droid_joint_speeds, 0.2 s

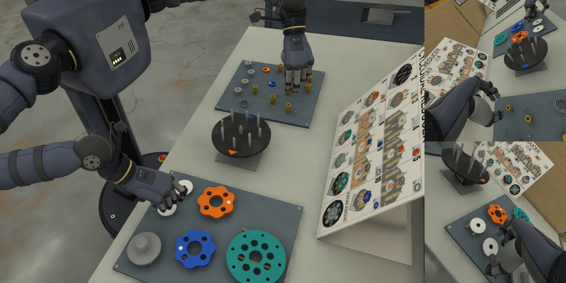R joints 57 82 -64 128 67 -53 25, 448 -286 32, 0 0 -100, 90 43 0, 28, tips 15 17 108, 16 76 109, 6 43 74, -10 41 65, -22 39 59. L joints 81 49 -72 95 93 -65 -14, 576 170 104, 0 0 -100, -55 84 0, 26, tips 15 -26 124, 24 -67 125, 6 -67 125, -10 -40 66, -21 -39 59. Torso joints 642. Base. Camera 830 -571 707, -41 55 -73, 85 51 -9

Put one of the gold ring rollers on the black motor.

[0.00, 0.00, 0.00, 0.00, 0.00, 0.00, 0.00, 0.67, 0.000, 0.000, 0.000, 0.000, 0.000, 0.000, 0.000, 0.000, 0.000, 0.000, 0.000, 0.000, 0.000, 0.000, 0.000, -0.27, -0.10, 0.03, -0.30, 0.28, 0.00, -0.93, 0.74, 0.000, 0.000, 0.000, 0.000, 0.000, 0.000, 0.000, 0.000, 0.000, 0.000, 0.000, 0.000, 0.000, 0.000, 0.000, 0.000, 0.000, 0.000, 0.00]
